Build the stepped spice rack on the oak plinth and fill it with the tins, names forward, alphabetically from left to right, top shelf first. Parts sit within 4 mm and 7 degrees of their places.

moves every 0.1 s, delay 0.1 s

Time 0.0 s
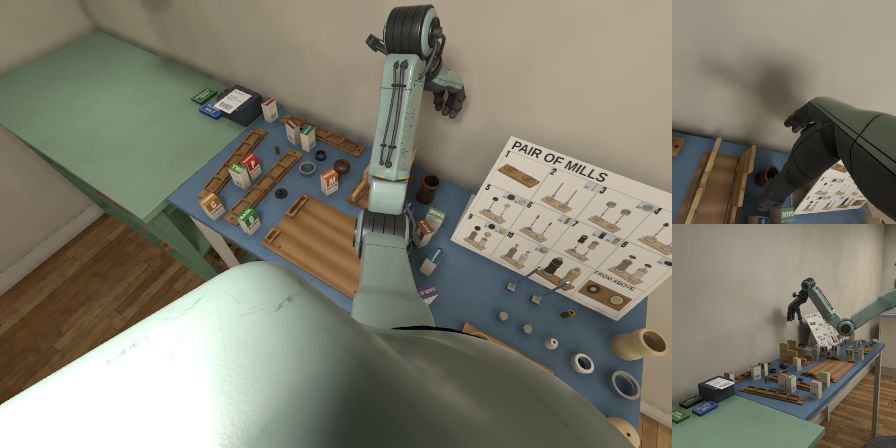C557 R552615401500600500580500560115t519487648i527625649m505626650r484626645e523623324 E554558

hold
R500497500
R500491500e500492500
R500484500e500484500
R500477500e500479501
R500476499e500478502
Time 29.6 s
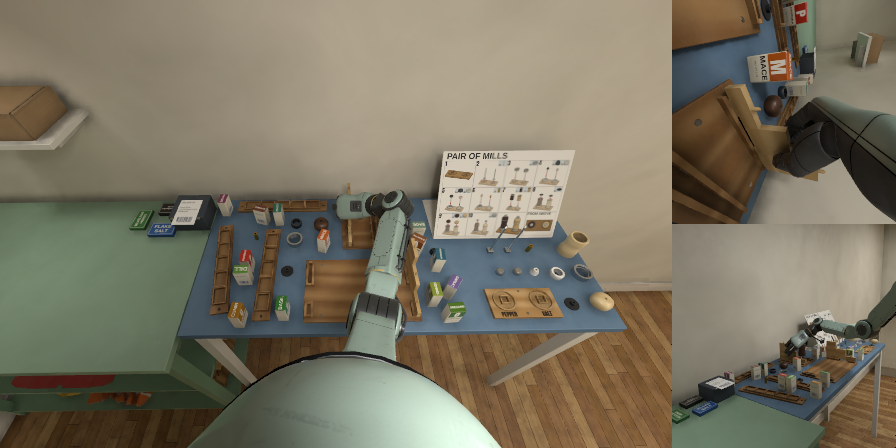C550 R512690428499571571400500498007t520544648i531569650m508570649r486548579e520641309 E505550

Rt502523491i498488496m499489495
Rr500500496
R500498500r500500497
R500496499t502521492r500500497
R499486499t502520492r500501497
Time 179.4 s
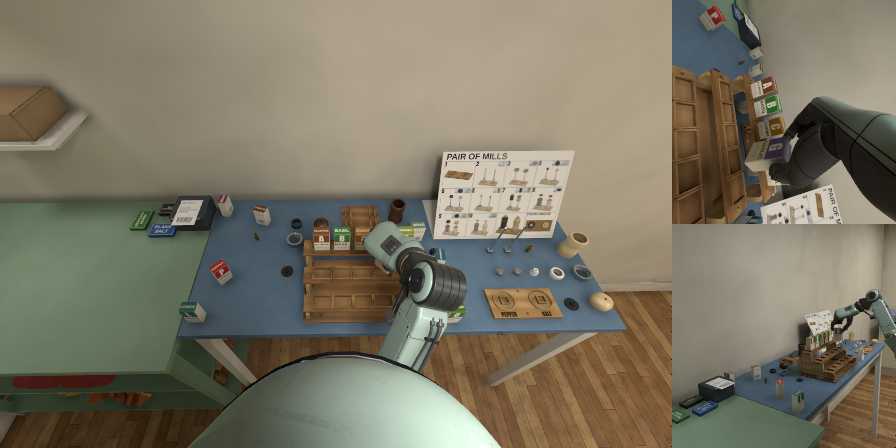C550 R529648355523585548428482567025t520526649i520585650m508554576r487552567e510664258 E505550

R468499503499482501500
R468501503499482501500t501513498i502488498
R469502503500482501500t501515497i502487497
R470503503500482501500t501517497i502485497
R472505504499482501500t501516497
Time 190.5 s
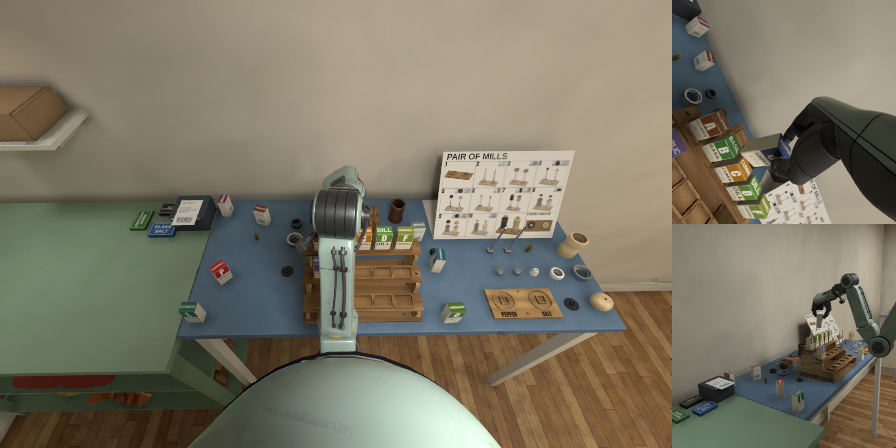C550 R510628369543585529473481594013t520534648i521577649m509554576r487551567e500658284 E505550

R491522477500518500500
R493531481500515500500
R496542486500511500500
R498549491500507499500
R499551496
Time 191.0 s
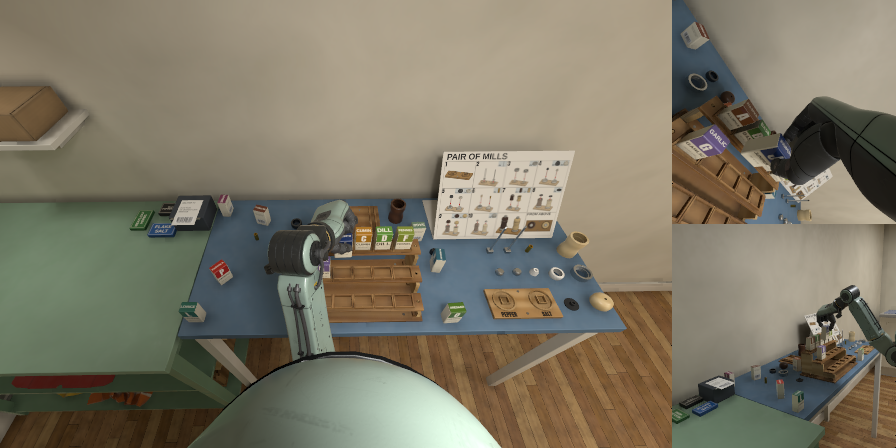C550 R507645360549585518497481598013t520534648i521577649m509554576r487551567e498663267 E505550

R500544500
R500533500
R500519500
R500507500
hold
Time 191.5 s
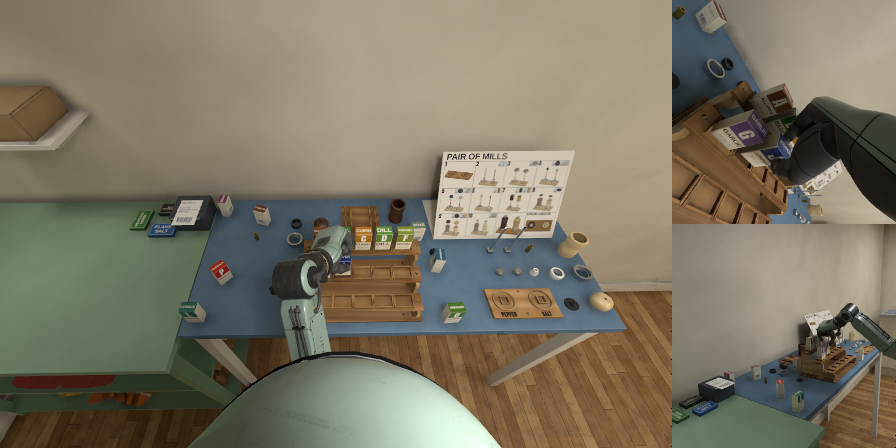C550 R507663359550585518498481598013t520534648i521577649m509554576r487551567e502665250 E505550

hold
R500501500500500502500
R501503500500501502500
R501504499
R501504499
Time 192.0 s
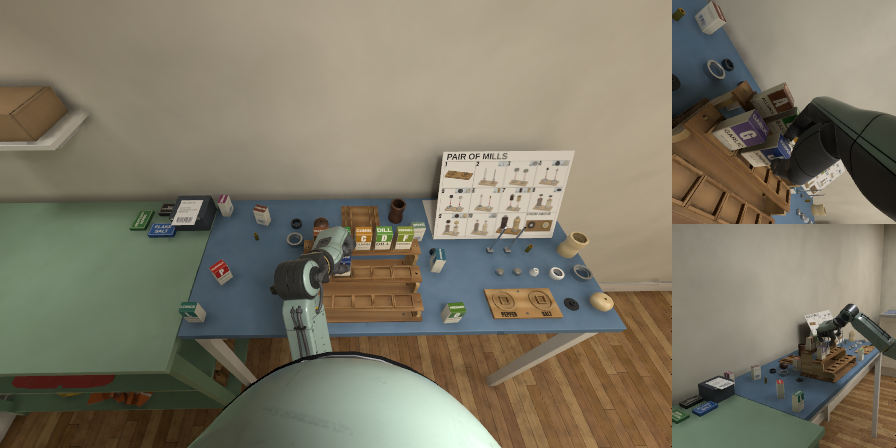C550 R507664359549586517499481598013t520534648i521577649m509554576r487551567e502665250 E505550

R500505500
R500506500
R500506500
R500504500
R500502500
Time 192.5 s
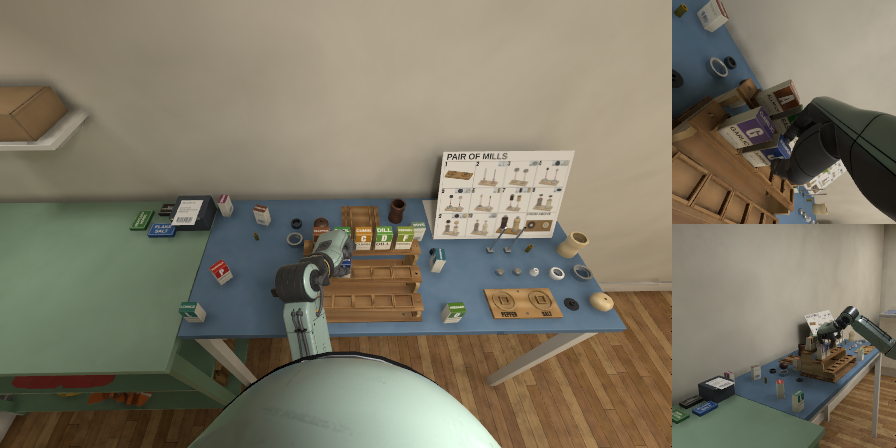C550 R507666359549586517499481598013t520534648i521577649m509554576r487551567e503665248 E505550

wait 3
Rt501508498i501493498
Rt500501500i500499500
Rt500499500i500501500
hold
Rt500499500i500501500
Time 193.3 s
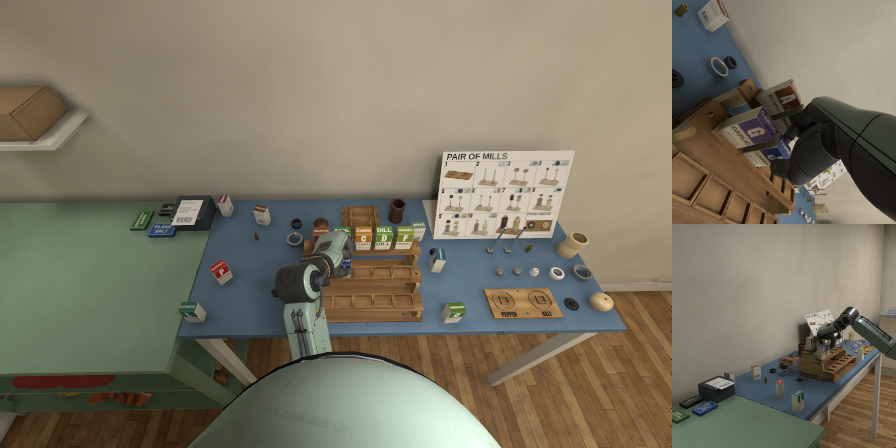C550 R507667359549586517499481598016t520532648i521579650m509554576r487551567e503665248 E505550

Rt500499500
Rt500495500i499505500m500500501r500500501
Rt500492500i499509500m500499506r500498506
Rt500491500i499510500m500500507r500497509
Rm499500507r500498509
Rm499500507r500499506
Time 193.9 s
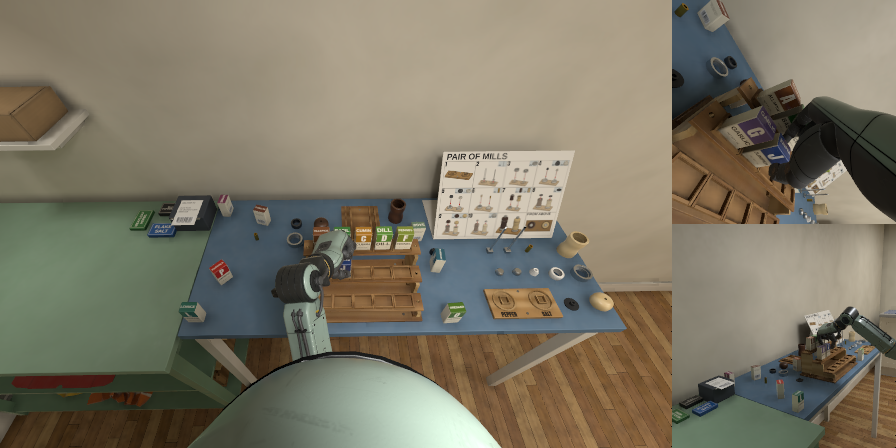C550 R507667359549586517499481598027t520524649i520588650m509553581r487549572e503665248 E505550

Rm500499506r500500504
Rm500500503
Rm500500502
R500499500
hold
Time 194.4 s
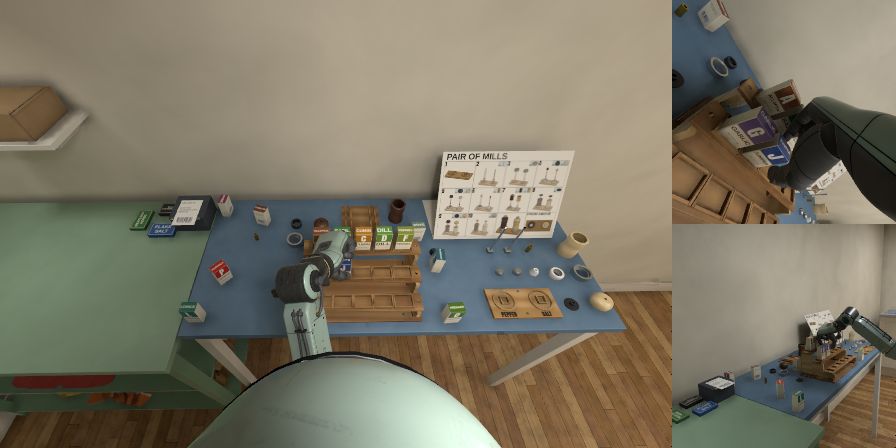C550 R507667359549586517499481598032t520521648i520591650m508552589r487548579e503665248 E505550

R500499499
R500499499
R500491498
R500478497
R497472496500500501500
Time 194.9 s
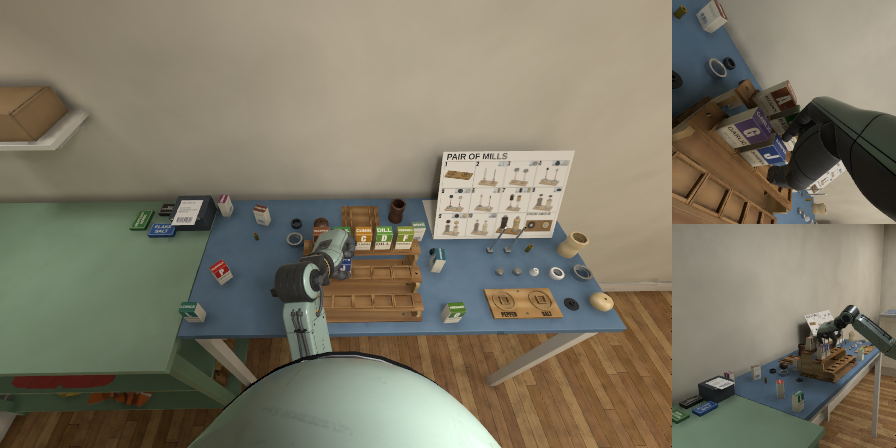C550 R507663359549586518499481598032t520521648i520591650m508552589r487548579e502665248 E505550

R492473496500500503500
R482480492500500505500
R467490487500499508500
R457499484500498509500
R454505483500499509500
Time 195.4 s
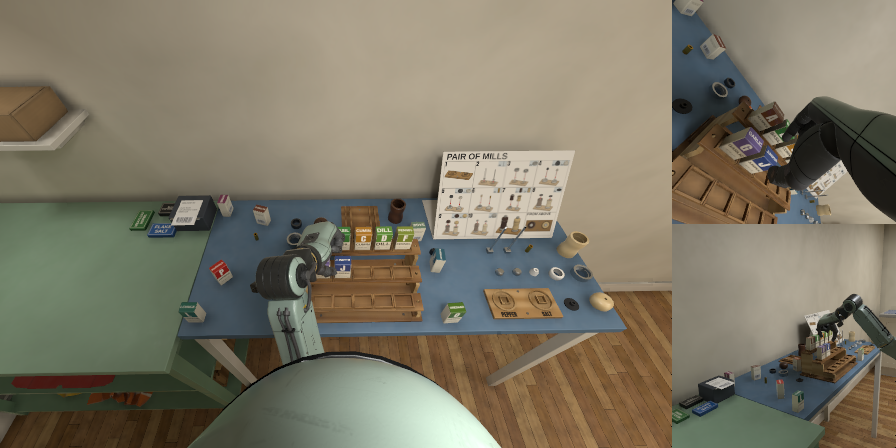C550 R496653354540590519499480598032t520521648i520591650m508552589r487548579e500665255 E505550

R454508484500499508500
R454510486500499507500
R453511488500499507500
R452511489500499506500
R452510489499499506500
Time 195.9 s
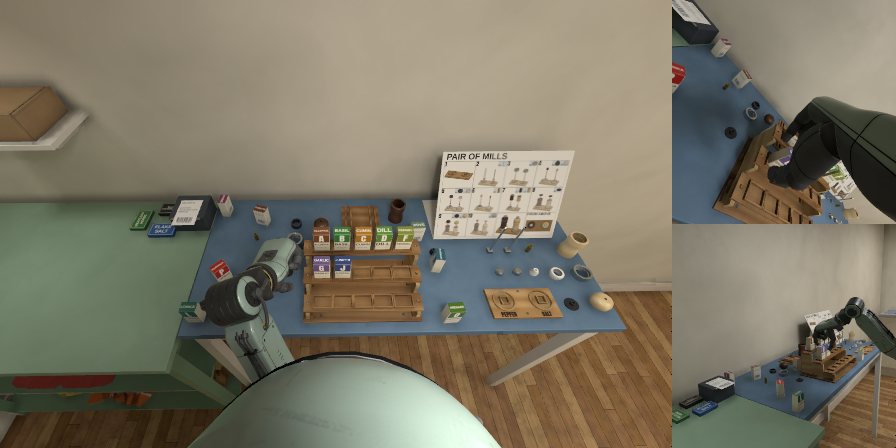C550 R467659345526594520500479598032t520521648i520591650m508552589r487548579e498665252 E505550

R452510489499499506500
R452510491500499506500
R452510492500499506500
R452510492499499506500
R452511493499499505500
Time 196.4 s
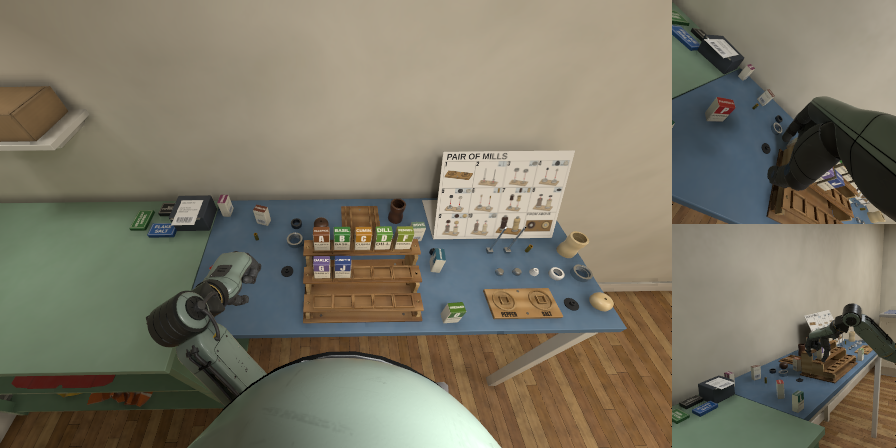C550 R442664340517596520501479598032t520521648i520591650m508552589r487548579e492664255 E505550

R452511495500499505500
R452510496500499506500
R453511496499499507500
R453512497499499507500
R456515499500499507500
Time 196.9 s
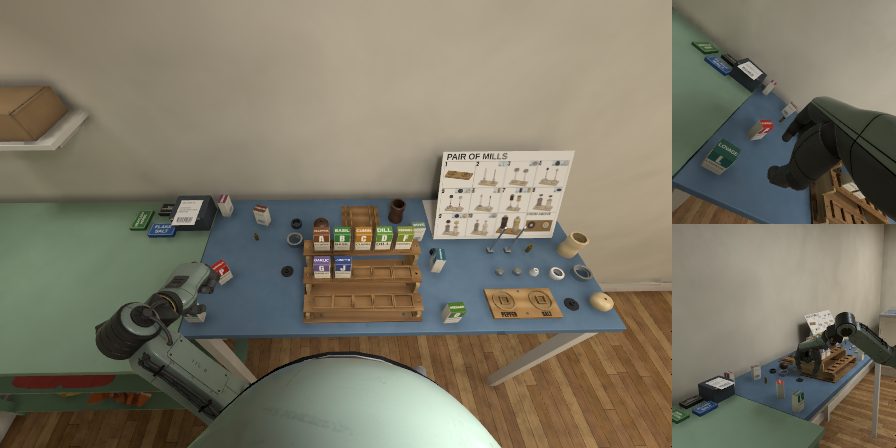C550 R412671336506598519502481598032t520521648i520591650m508552589r487548579e479661259 E505550

R461519500500499506500
R473522500500499504500
R488521500500499503500
R499516500
R502507501
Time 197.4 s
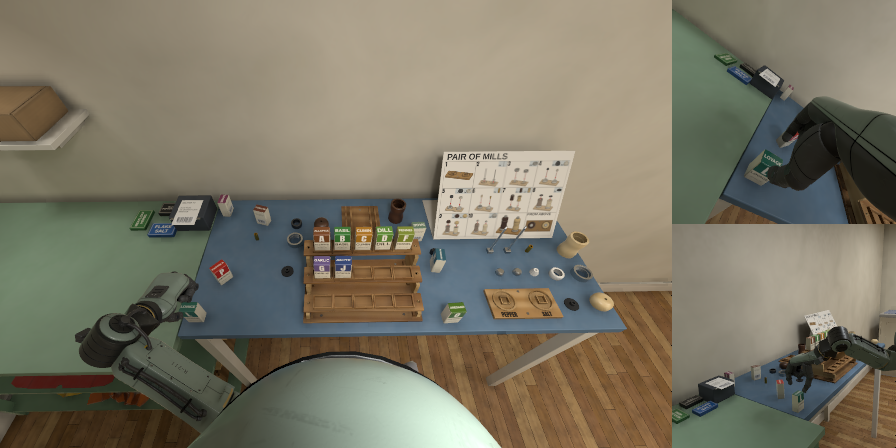C550 R400681336500598519502481598032t520521648i520591650m508552589r487548579e475660260 E505550

R501501501
hold
hold
R501508500t500503500i500497500
R501516501t499507500i500493500
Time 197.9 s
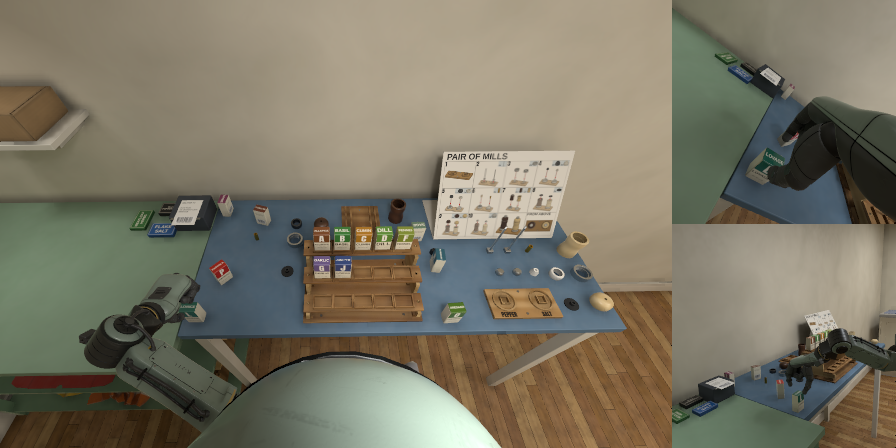C550 R400682336500598519502481598032t520521648i520591650m508552589r487548579e476661259 E505550

R500518501t500510500i501490500
R500517500t500511500i501489500
R500512500t500503499i500496499
R501507500t501513497i502486497m500500497r500500498
Rt502525492i504475491m500500496r500500496
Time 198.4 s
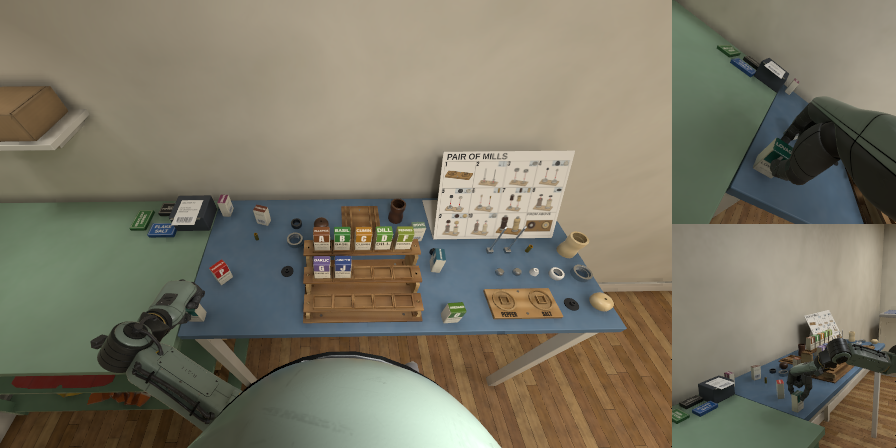C550 R400690336500598519502481598015t520532648i520580649m508552589r487548579e478661258 E505550

Rt503532489i505469488
Rm500500496r500500496
Rt503532489m500500496r500500497
Rt503531489m500500496r500500497
Rt503529490i505472490m500500496r500501497
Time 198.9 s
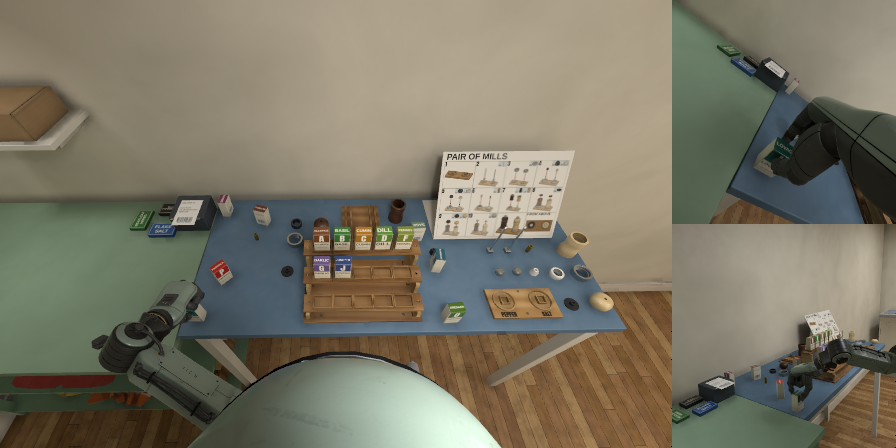C550 R400690336500598519502481598011t520535648i521577649m508553582r487549573e479662258 E505550

R500500500t503527491i505474491m500500496r500501497
R500497500t502525492i504476492r500501497
R500484501t502522493i503478493m500501497r500501497
R502470503t502520494i502480494
R508461509t503519495i503482495m500501498r500501498
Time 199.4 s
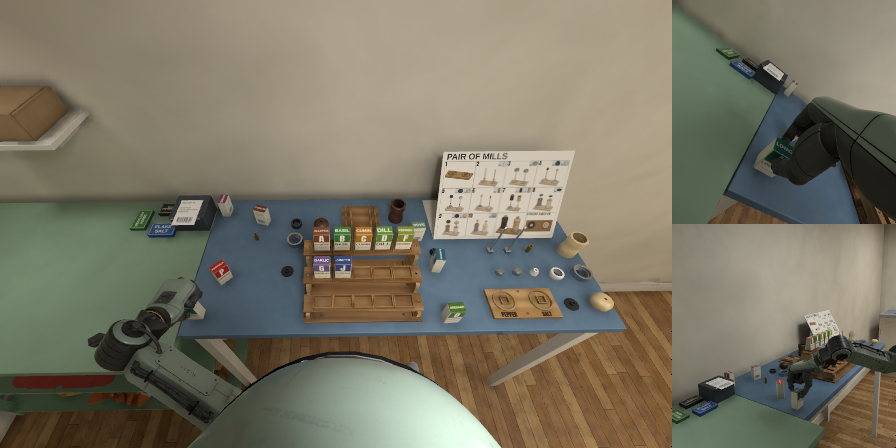C550 R401683337500598519502481598012t519534648i521578649m508554577r487550568e477661259 E505550

R514457516501500499500t502517495i503483495r500502499
R520458523t502516495i502485495
R525462526501499500500t502515496i502486496
R529465527502499500500
R532468527t502519495i503483495
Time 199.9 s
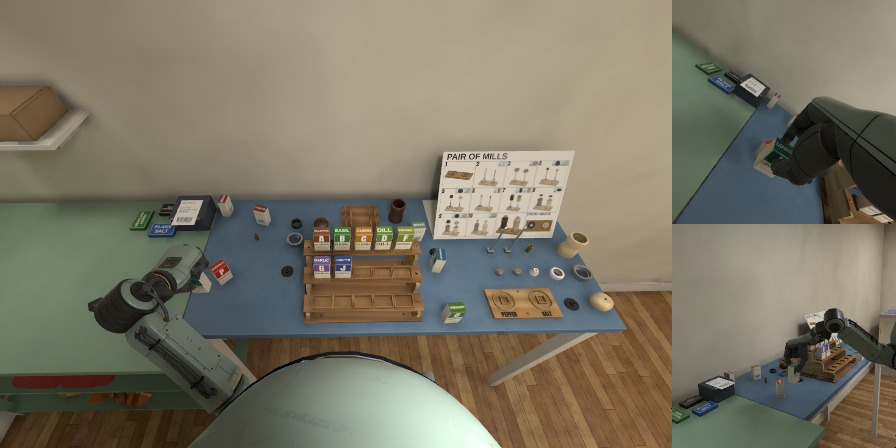C550 R411663348499598521501479598013t520534648i521577649m508554576r487552567e475660264 E505550

R535471526t502520494i503482494
R538472526502500499500t502522494i503481494
R540474524t502521494
R541476522501500500500
R543478519501500500500
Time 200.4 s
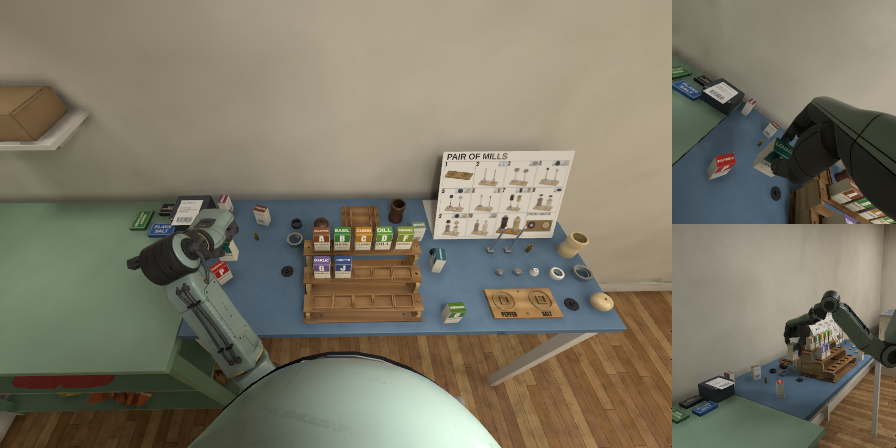C550 R433647364500597523500477597013t520534648i521577649m508554576r487552567e478658274 E505550

R545479517
R547481515501500500500
R548482513
R549483510
R550485506500500499500
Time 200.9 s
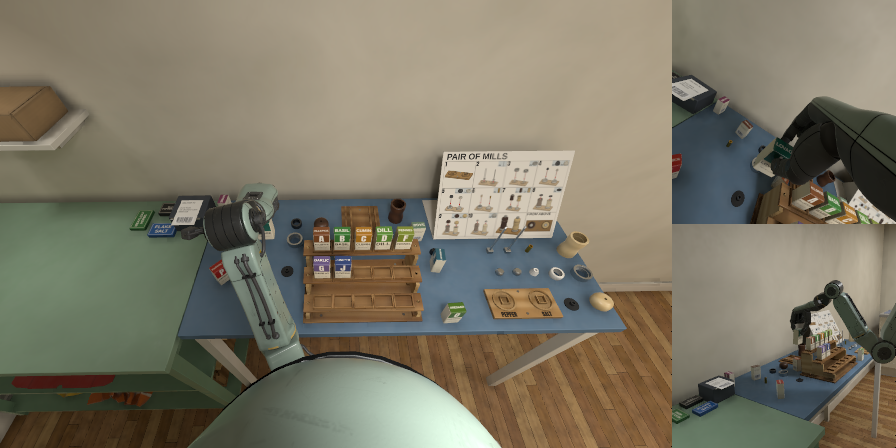C550 R460636372499597524500476597013t520534648i521577649m508554576r487552567e486657282 E505550

R551488503
R552489500499500500500t503520495i502482495
R552491496
R552493494499500499500
R552495490499499499500t502518495i502483495
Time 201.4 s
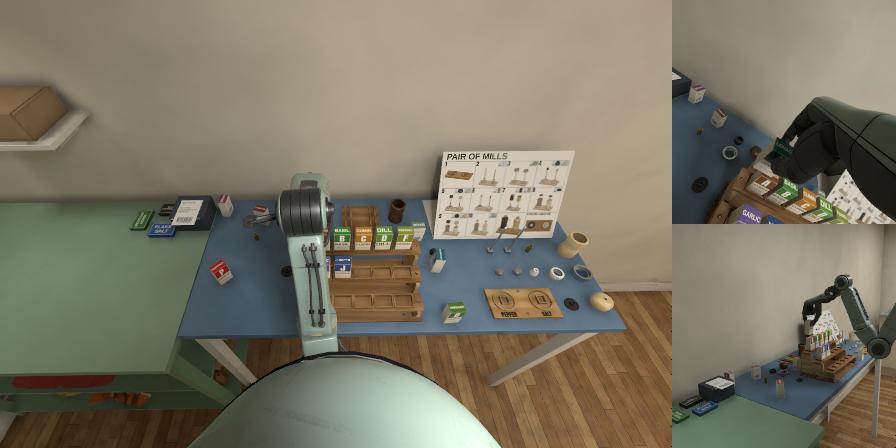C550 R486631371499597523499477597013t520534648i521578650m508554576r487552567e496657286 E505550

R551497487498499500500t501516496i502485496
R550501484t501514496i502486496
R547505482498500499500t501513497i502488497
R541511481498500499500t501512497
R532518483498500500500i501489497
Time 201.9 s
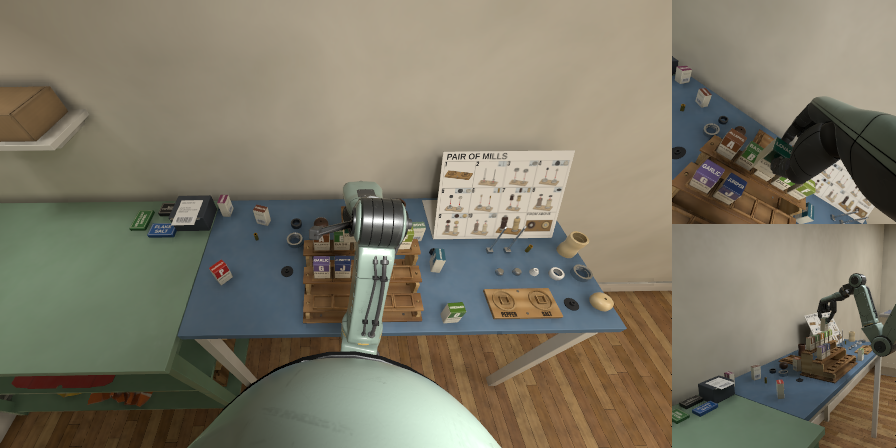C550 R515632362499598520497480598013t520534649i521578650m508554576r487552567e512658282 E505550

R517530490t501511497
R505541497i501490497
R499548500
R499549500t501513497i502489497
R499541500t501515496i502486497
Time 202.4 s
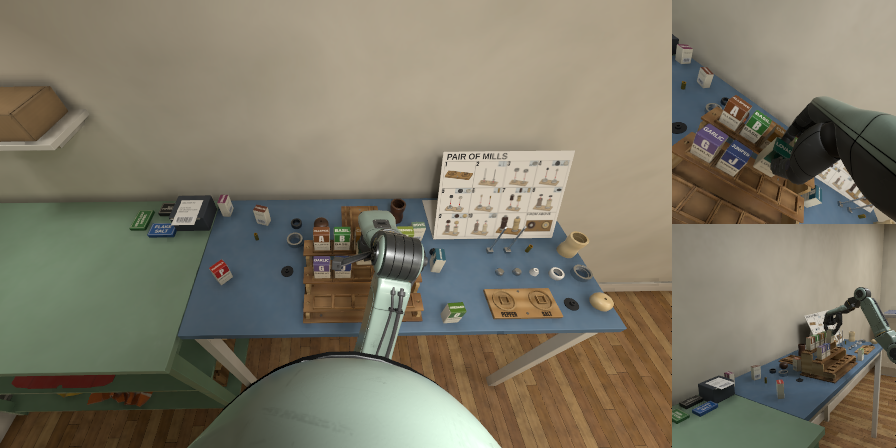C550 R520652360499598519497481598013t520534648i521578650m508554576r487552567e509663265 E505550

R500528500t501517495i502485496
R500514500i502484495
Rt501516496i502485496
Rt501515496i502486496
hold
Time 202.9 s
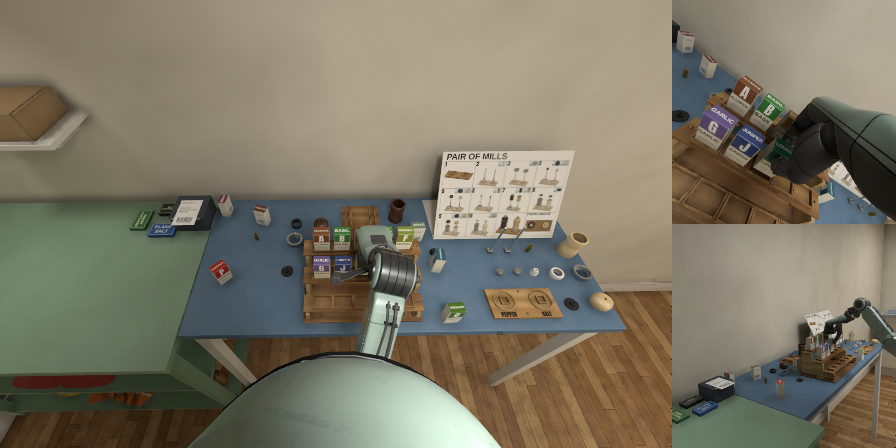C550 R520662360499598519497481598013t520534648i521578650m508554576r487552567e506665255 E505550

Rt501514497i502487497
hold
Rt501513497i502488497
R499502500500501500500t501512497
R500503500500503501500t501510498i501490498
R500504499t501509498i501492498
R500505499t501508498
R500505500t501507498i501493498
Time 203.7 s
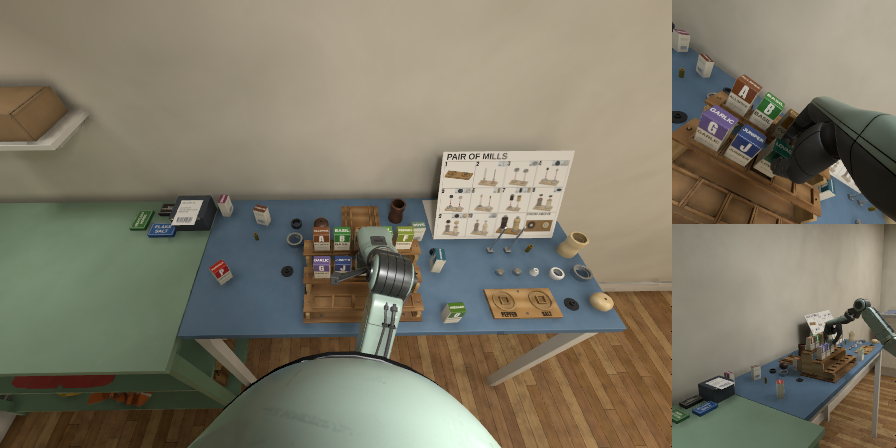C550 R520664360499598519500481598014t520534649i520578650m508554576r487552567e505665253 E505550

R500505500t501506499i501494499m500500501r500499501
R500505500t501508498
R500505500t500511498i501491498
Rt500510498
Rm500500499r500500499
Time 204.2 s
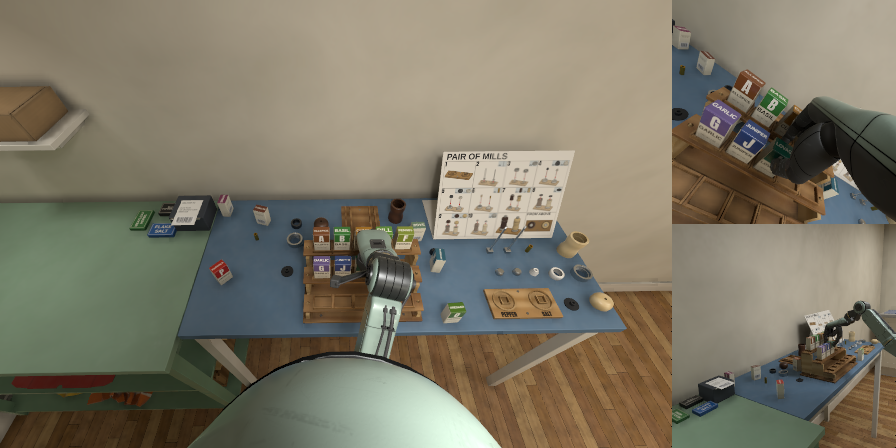C550 R520667360499598519500481598013t520534649i520579650m508554576r487551568e505665251 E505550

Rt500508498i501491498
Rt500507498i501492498
Rt500505499i501494499m500500501r500500501
Rt500502500i500498500m500500501
Rt500500501i500501500r500500501
Rt500499500r500500499
Rr500500499
Rt500499500i500501500
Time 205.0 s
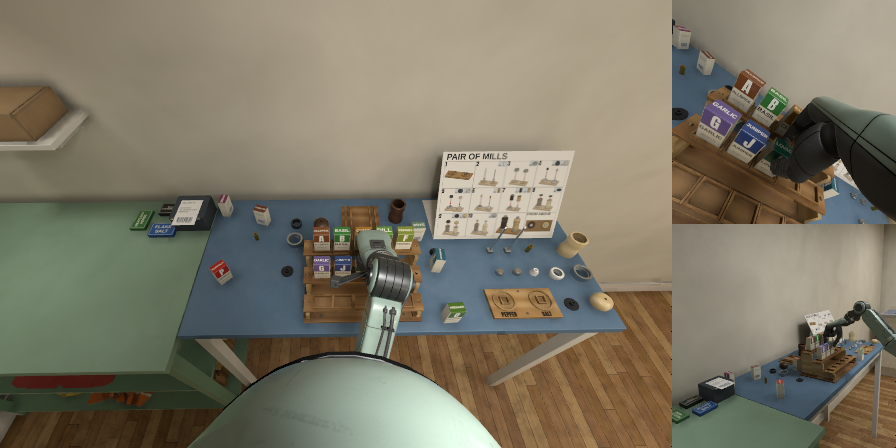C550 R520667360499598519500481598016t520532649i520580650m508554576r487551568e505665251 E505550

Rt500497500i499503500
Rt500493499i499507499m500500502r500499504
Rt500491499i499508499m500499507r500498507
Rt500492500i500508500m500500507r500497508
Ri500504500m500500507r500499507
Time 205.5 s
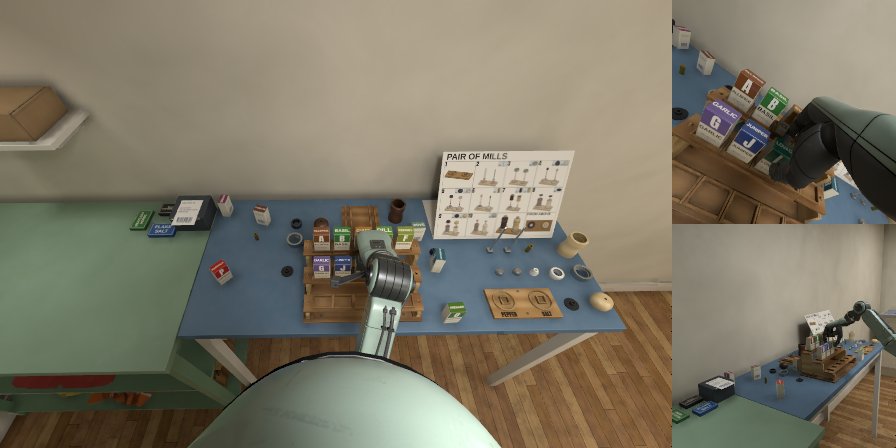C550 R520667360499598519500481598027t520525648i519588650m508553581r487549573e505665251 E505550

Rm500500506r500500505
Rm500499505
Rr500500502
hold
R500499500m500500501
hold
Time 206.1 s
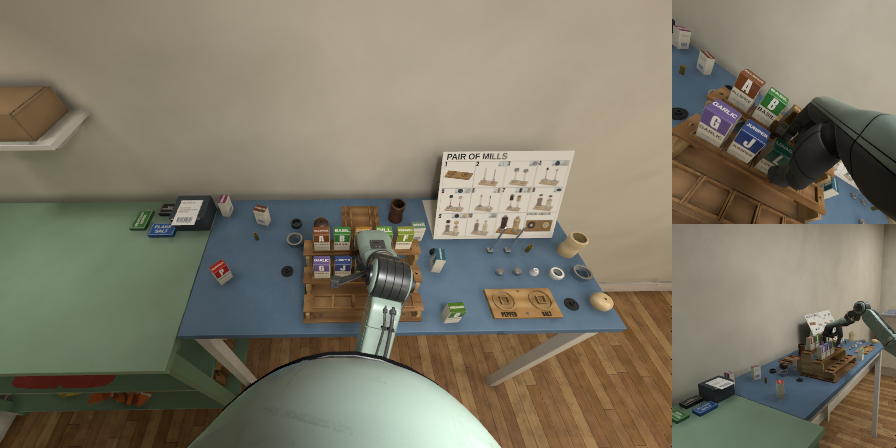C550 R520667360499598519500481598031t520521649i520591650m508552589r487549579e505665251 E505550

R500499499
R500496498
R500485498
R500472497
R500460498
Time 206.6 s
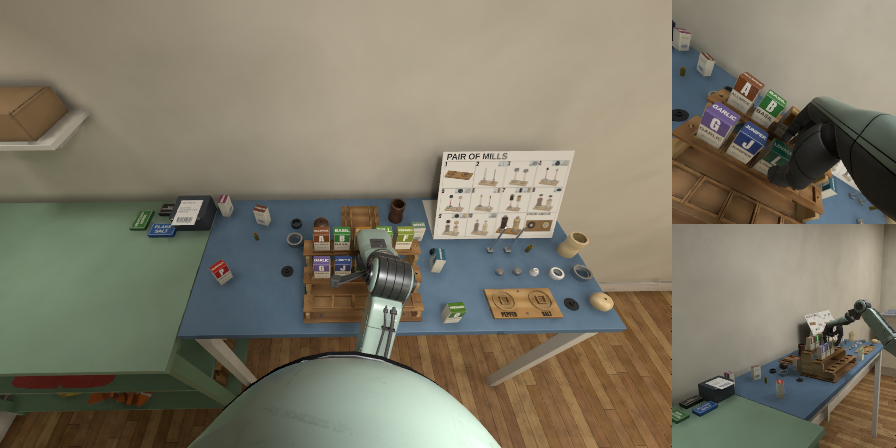C550 R520663359499598519500481598031t520521649i519591650m508552589r487549580e505665253 E505550

R500454501
R501457505499497501500
R502464510499493502500
R503474517498489503500
R503482523497484504500
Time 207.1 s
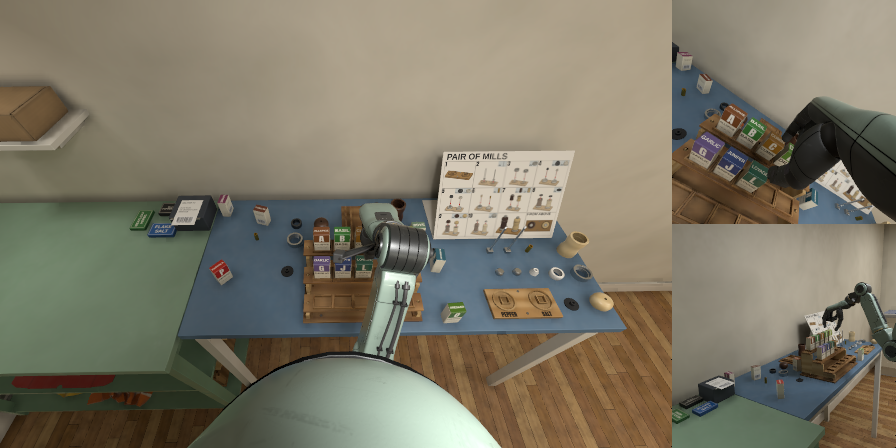C550 R520641361497598519496481598031t520521649i519591650m508552589r487549580e512661273 E505550

R502487527497482504500
R500491529498482504500
R497496531498482504500
R493500531498482504500
R489506531498483503500
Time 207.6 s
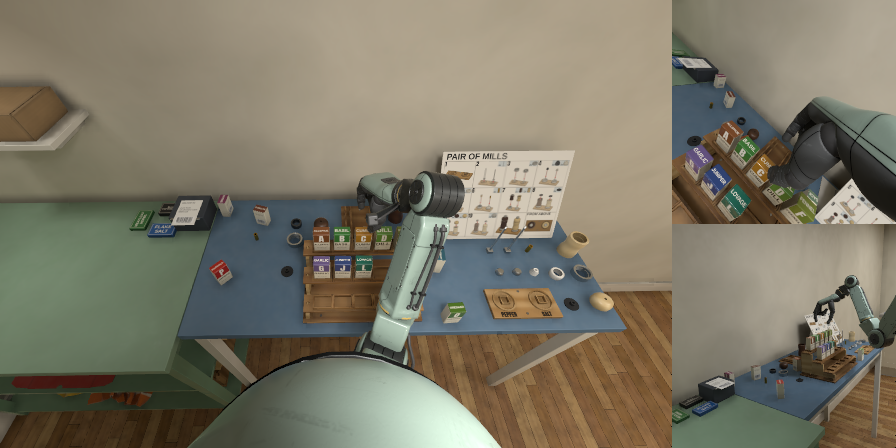C550 R519635377484598509462485591031t520521649i519591650m508552589r487549580e524649297 E505550

R487511530498483503500
R484516529497482503500
R481521527497482503500
R478527524498483502500
R477530522498483502500
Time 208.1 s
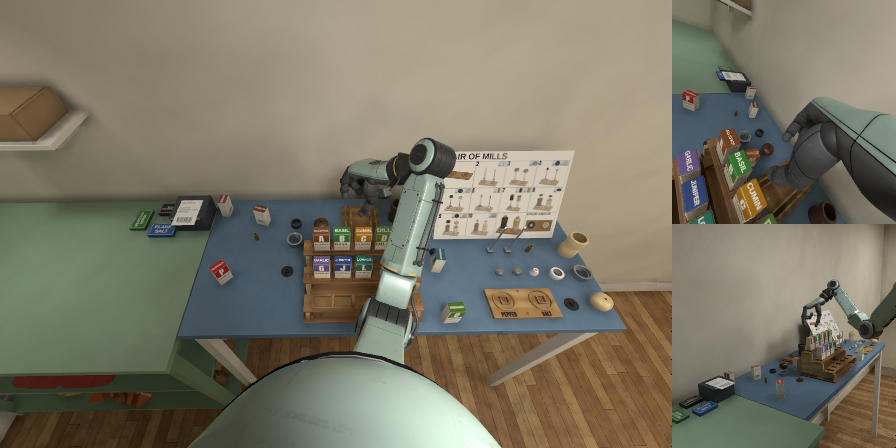C550 R510643392477597496433488573031t520521649i519591650m508552589r487549580e524640309 E505550

R476532519497483502500
R476535515497483502500
R478535512498484501500
R480533510498485501500
R483532507498487500500
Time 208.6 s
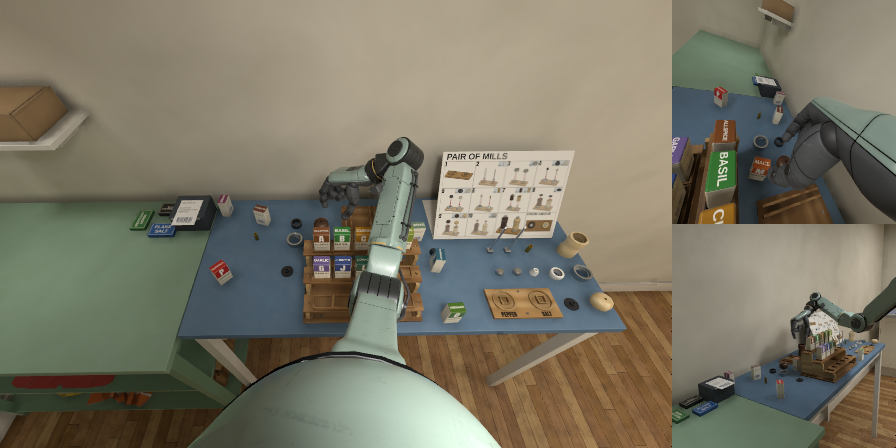C550 R498661400478596482413489549031t520521649i519591650m508552589r487549580e520631320 E505550

R486532505499489500500
R489531504499490500500
R491529503499492500500
R495526501
R499519500
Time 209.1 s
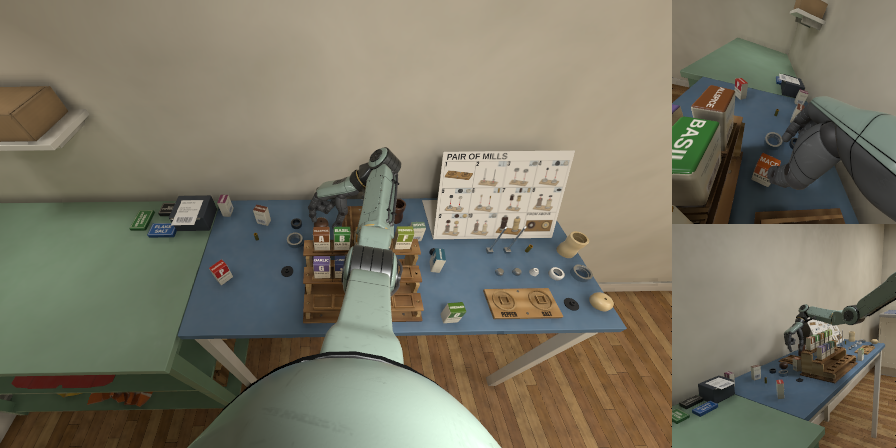C550 R491678402481595475406490531031t520521649i519591650m508552589r487549580e517623327 E505550

R500509499501500500500
hold
hold
hold
R499493499501500497500
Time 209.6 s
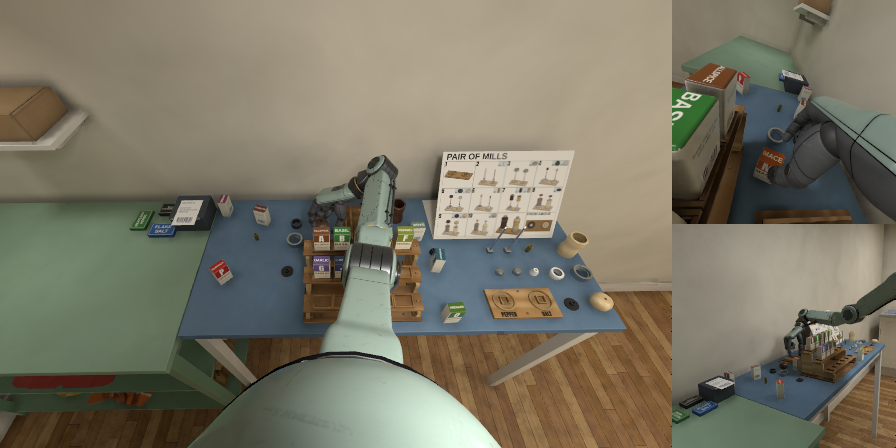C550 R491682402481595476406489531031t520521649i519591650m508552589r487549580e517623327 E505550

R498488498501500494500
R498497498501500495500
R499509498
R501509500
R501503501
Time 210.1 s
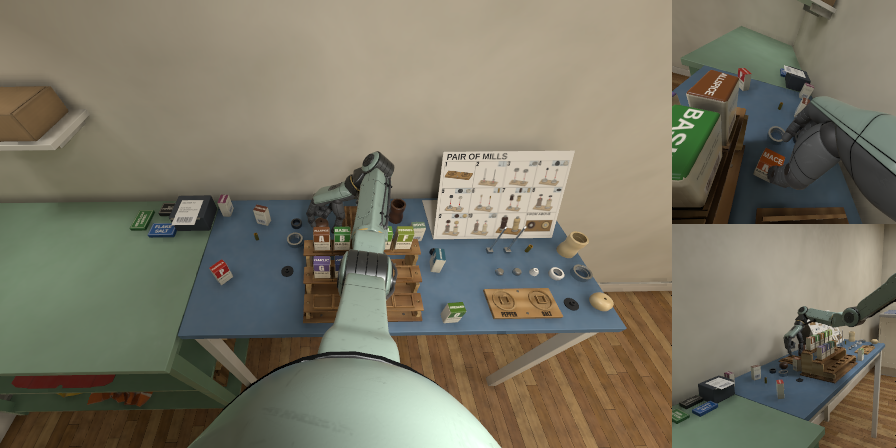C550 R491681401487596477405495531031t520521649i519591650m508552589r487549580e516627325 E505550

hold
hold
hold
hold
R500508500t500502500i500499500
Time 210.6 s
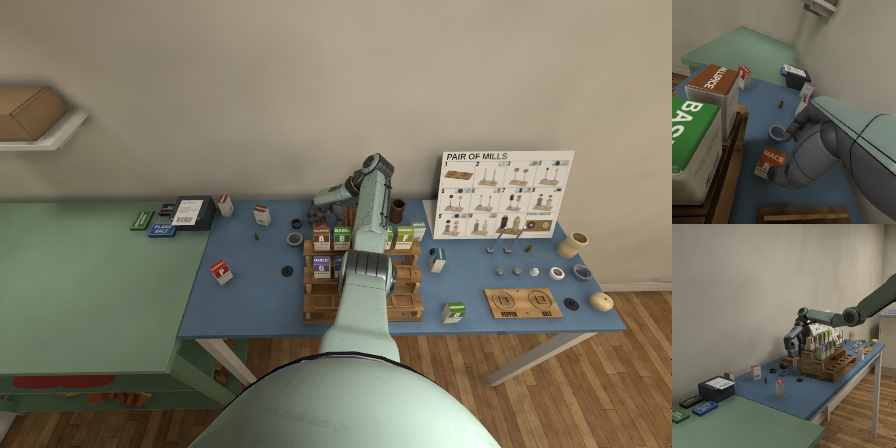C550 R491682401487596477405495531031t520521649i519591650m508552589r487549580e516626325 E505550

R500516500t500506500i500495500
R500518500t500509500i501492500
R500516500t500511500i501490500
R500512500t500503500i500498500
R500507500t501513497i502487497m500500498r500500498
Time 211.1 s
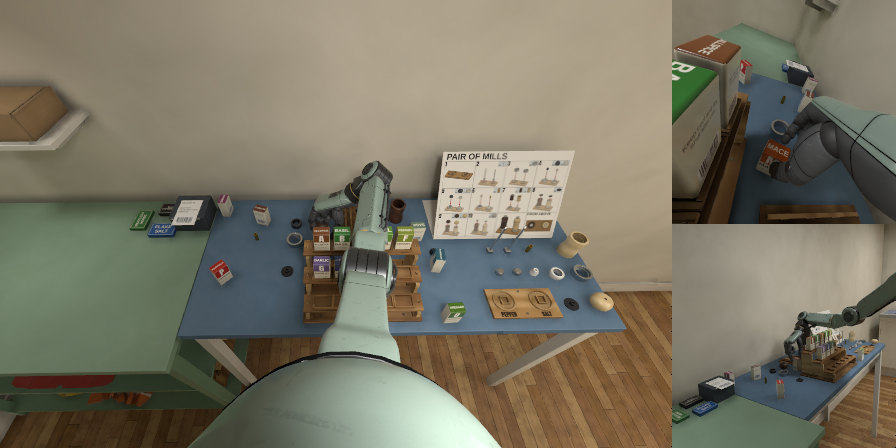C550 R491690401487596477405495531017t520531649i520582650m508552589r487549580e516625326 E505550

Rt500501500i500499500m499500500r500499500
Rt499499500i499501501r500500501
Rt501511497i501491498m500500499r500500499
Rt502524492i503477492m500500496r500500497
Rt503532488i505469488
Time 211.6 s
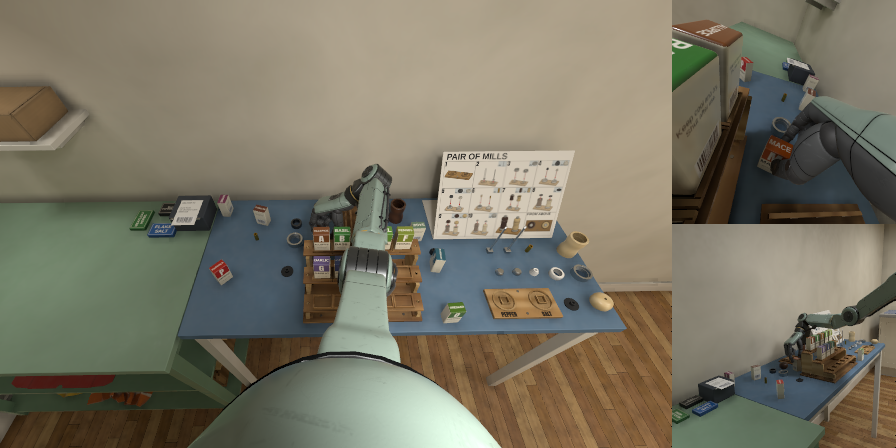C550 R491691401487596477405495531012t520535648i521579650m508552588r487548579e516625326 E505550

Rt503529490i505472490m500500496r500500496
R500499500m500500496
R500497500m500500496r500500497
R500495500t503526491i503475491m500500496r500500497
R500495500t503524492i502477492m500500496r500501497
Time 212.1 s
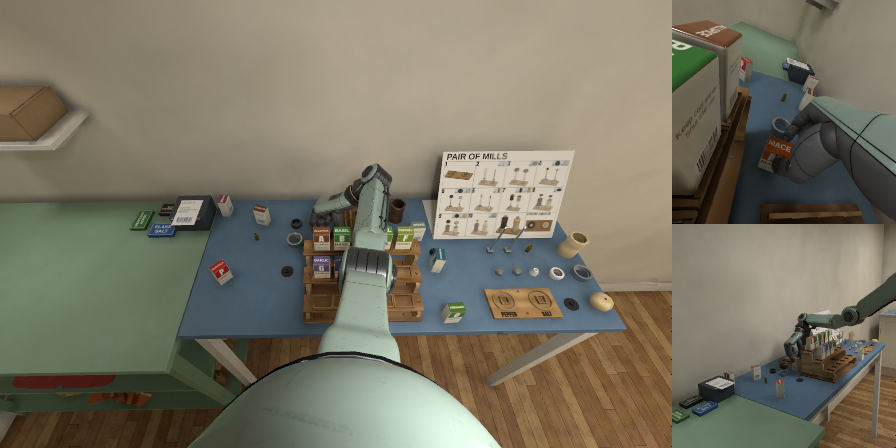C550 R491690401487596477405495531011t519536648i522578649m508552582r487548574e516625326 E505550

R500496500t503522493i502479493r500501497
Rt503521494i503480494m500501497r500501497
Rt503520494i503481494r500501497
Rm500501498
Rt503519495i503482495r500502499
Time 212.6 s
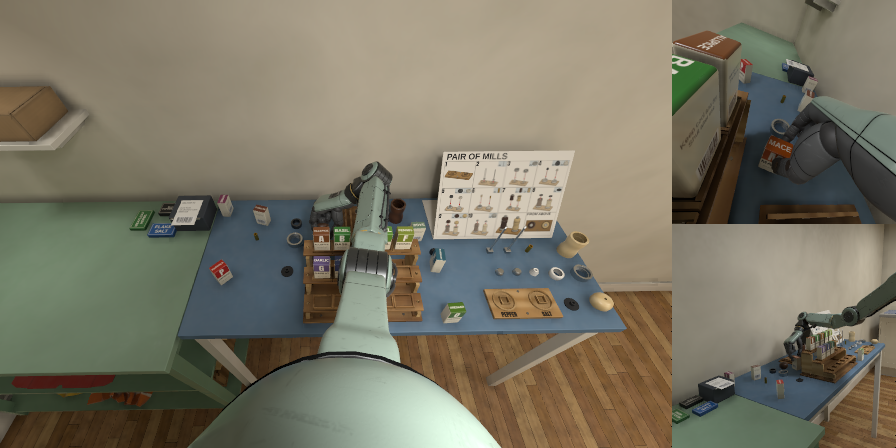C550 R491689401487596477405495531012t519535648i520578649m508553576r487550568e516626326 E505550

R500495500t503518495i503483495r500502499e500497499
R500488500e500490499
R500481499e500484499
R500476499e500481499
R500476500e500480499
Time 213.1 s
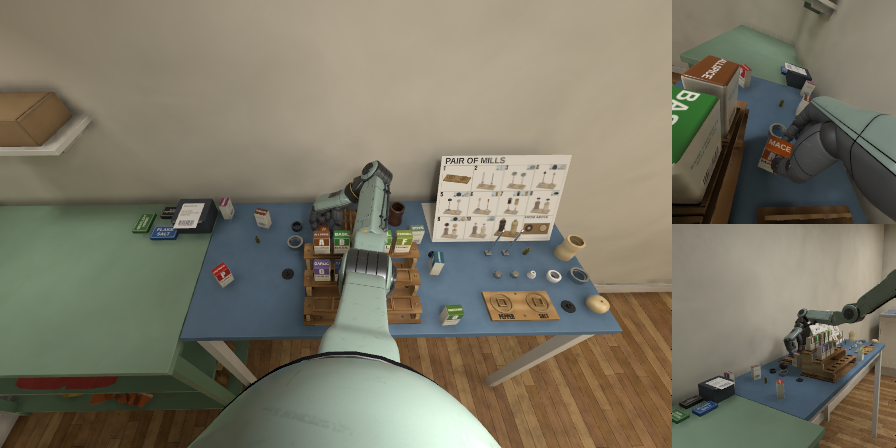C550 R491687401487596477405495531012t520535648i521579649m508554576r487552567e516626325 E505550

R500478500e500480500
R500481500e500480500
R500482500t502517495i502484495e500480500
R500482500e500480500
R500481500e500481500
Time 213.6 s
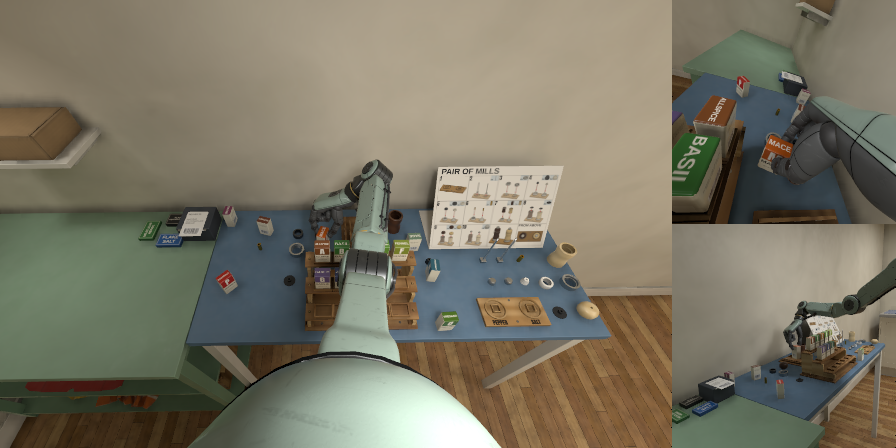C550 R491687401487596477405495531012t520535648i521579649m508554576r487552567e516626325 E505550

R500481500e500482500
R500484500e500482500
R500490500t502518495i502483495e500482500
Re500490500
hold
